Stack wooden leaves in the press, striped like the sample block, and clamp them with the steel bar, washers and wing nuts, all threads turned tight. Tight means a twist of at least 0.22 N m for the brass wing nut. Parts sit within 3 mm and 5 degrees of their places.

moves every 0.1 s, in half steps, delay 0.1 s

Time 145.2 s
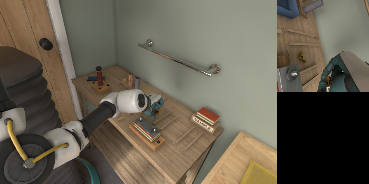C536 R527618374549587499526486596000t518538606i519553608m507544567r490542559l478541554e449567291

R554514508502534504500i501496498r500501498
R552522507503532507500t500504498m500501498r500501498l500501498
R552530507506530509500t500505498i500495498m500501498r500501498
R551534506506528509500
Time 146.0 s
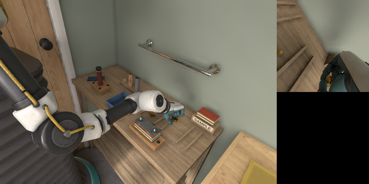C536 R548632376533594488565487575000t517539605i519552608m507545563r490543556l478542551e455574316

R516524501516510520500
R504524498521502523500
R501522498523500524500
R498518499520500522500t501505498i501495497
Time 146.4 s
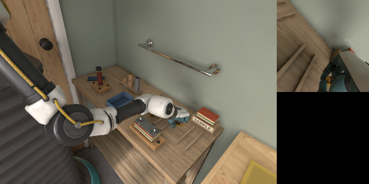C536 R550638376516599501571488570000t517539605i519552608m507545563r490543556l478542551e460572318

R499510502515500514500
R497512501507500507500t501504499
R497512501t501503499i501497498
R497506501m500500501
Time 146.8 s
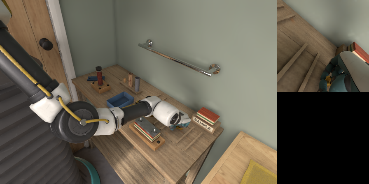C536 R550642377510599507572488569000t517539605i519552608m507545563r490543556l478542551e462570319

R497500501500500500500t501502499m500499502r500499501l501499501
Rm500499503r500499502l501499502
Rr500499502
Rt500503499
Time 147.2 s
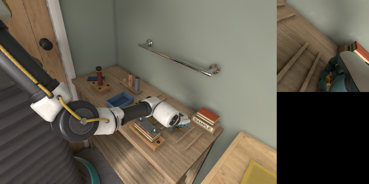C536 R550642377509599508572488569000t518538606i520552608m507544565r490542558l479541553e462570319

Rt500504499
R497494501
Rm500500499r499500499l500500499
hold
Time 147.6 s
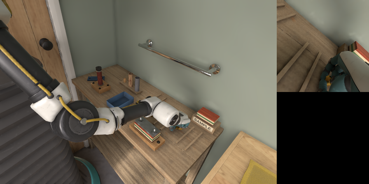C536 R550642377510599508572488569000t517539606i520552608m507544565r490542558l479541553e462570319

hold
Rt500501499i500499499
Rt500499500i500501501m500500501r501500501l500500501
Rt500497500i500503501
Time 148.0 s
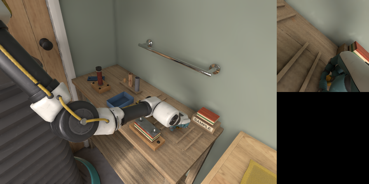C536 R550642377510599508572488569000t517539606i520551607m507544565r490542558l478541552e462570319

Rt500495501i500505501
Rt500489500i499513500m500500502r500500502l500500501
Rt500488501i498518499m500499505r500498503l501498503
Rt500491501i497516498m500500506r500498504
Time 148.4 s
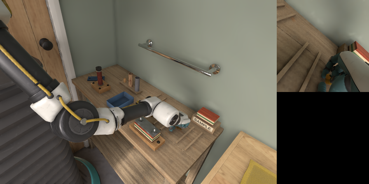C536 R550642377510599508572488569010t517529606i519565608m507544568r491541560l478540554e462570319

Rt500496500i498506499m500500506r500498503l501499503
Ri499499501r500500502
Rt500499500i500497501r500500502l500500502
Rl500500502
